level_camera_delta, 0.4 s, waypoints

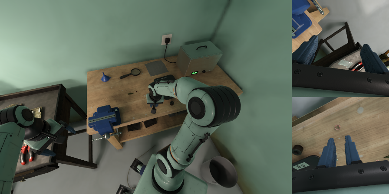R 51 649 392, -1 99 17, -100 0 -5, 23. L -354 512 128, 0 100 0, -49 0 -87, 94. Camera 704, 0 82 57, 100 0 0

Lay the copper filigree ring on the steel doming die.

R503543498 L500500500
